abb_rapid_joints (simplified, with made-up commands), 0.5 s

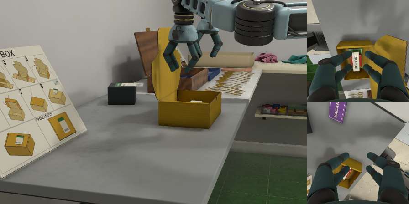R joints 80 44 -60 77 -97 106 5, 556 -263 1007, 2 14 -99, -89 -44 -8, 39, tips 19 -27 131, 19 29 131, -19 28 131, -19 -28 131. L joints 84 30 -69 80 -97 100 46, 555 130 994, 6 -11 -99, 100 -3 7, 27, tips 19 23 130, 19 -21 130, -19 -21 130, -19 22 130. Torso joints 659. Base. Camera 238 1390 1139, 30 -93 -19, -95 -31 -1
T_ROB_R: MoveAbsJ [80.1,43.7,-59.6,77.3,-96.6,105.8,4.5], v10, fine, tool0;
T_ROB_R: g_MoveTo 39.4;
T_ROB_R: Set_thumb [18.6,-27.0,131.4];
T_ROB_R: Set_index [18.6,28.5,131.5];
T_ROB_R: Set_middle [-18.6,28.1,131.4];
T_ROB_R: Set_ring [-18.6,-28.1,131.4];
T_ROB_L: MoveAbsJ [83.9,30.2,-68.7,79.8,-97.1,99.6,45.6], v10, fine, tool0;
T_ROB_L: g_MoveTo 27.3;
T_ROB_L: Set_thumb [18.5,22.8,130.2];
T_ROB_L: Set_index [18.6,-20.7,129.9];
T_ROB_L: Set_middle [-18.6,-21.3,129.7];
T_ROB_L: Set_ring [-18.6,21.5,129.6];
Set_torso [658.7];
Set_base [0.0,0.0,0.0];

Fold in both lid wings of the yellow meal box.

T_ROB_R: MoveAbsJ [89.3,20.7,-61.8,50.3,-102.7,101.3,24.4], v300, fine, tool0;
T_ROB_R: g_MoveTo 35.4;
T_ROB_R: Set_thumb [18.6,-26.0,131.4];
T_ROB_R: Set_index [18.6,25.7,131.3];
T_ROB_R: Set_middle [-18.6,25.6,131.3];
T_ROB_R: Set_ring [-18.6,-25.6,131.2];
T_ROB_L: MoveAbsJ [92.0,20.3,-67.8,48.7,-97.6,99.1,24.7], v300, fine, tool0;
T_ROB_L: g_MoveTo 34.2;
T_ROB_L: Set_thumb [18.5,25.6,131.4];
T_ROB_L: Set_index [18.6,-25.1,131.1];
T_ROB_L: Set_middle [-18.6,-25.7,130.9];
T_ROB_L: Set_ring [-18.6,25.9,130.8];
Set_base [0.1,0.1,0.0];
